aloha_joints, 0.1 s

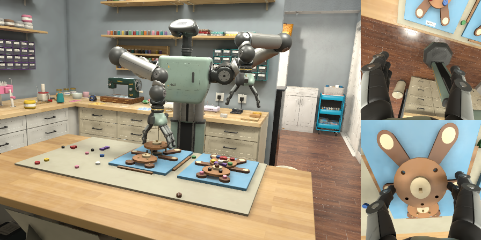R joints 104 11 -112 88 -71 14 87, 544 -28 940, 0 1 -100, 17 99 1, 109, tips 0 -65 146, 23 77 145, 0 62 147, -23 78 145. L joints 167 60 -145 130 -84 34 -125, 373 351 1133, 0 0 -100, 0 -100 0, 126, tips 0 76 145, 23 -74 147, 0 -74 147, -23 -74 147. Torso joints 744. Base. Camera 1864 349 1324, -96 -20 -19, -21 98 4
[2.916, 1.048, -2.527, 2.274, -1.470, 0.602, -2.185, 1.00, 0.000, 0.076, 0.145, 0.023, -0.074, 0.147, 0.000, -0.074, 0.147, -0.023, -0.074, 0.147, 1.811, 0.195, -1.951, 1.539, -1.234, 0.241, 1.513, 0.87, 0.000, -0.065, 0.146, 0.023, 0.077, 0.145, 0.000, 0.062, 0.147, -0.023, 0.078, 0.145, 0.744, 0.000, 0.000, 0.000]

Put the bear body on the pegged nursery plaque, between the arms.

[2.916, 1.048, -2.527, 2.274, -1.470, 0.602, -2.186, 1.00, 0.000, 0.076, 0.145, 0.023, -0.074, 0.147, 0.000, -0.074, 0.147, -0.023, -0.074, 0.147, 1.806, 0.193, -1.949, 1.543, -1.236, 0.236, 1.526, 0.75, 0.000, -0.038, 0.148, 0.023, 0.077, 0.145, 0.000, 0.020, 0.146, -0.023, 0.078, 0.145, 0.744, 0.000, 0.000, 0.000]
